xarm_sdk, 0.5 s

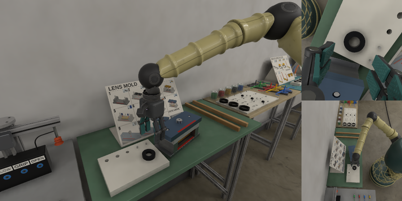R 664 119 127, 0 0 -100, 99 13 0, 70. Camera 264 411 475, 75 -54 -38, -59 -81 -2
arm.set_servo_cartesian([664.0, 119.2, 127.2, 179.8, 0.2, 97.3])
arm.set_gripper_position(529)

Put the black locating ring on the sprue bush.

arm.set_servo_cartesian([662.1, 141.3, 77.0, 179.8, 0.0, 97.3])
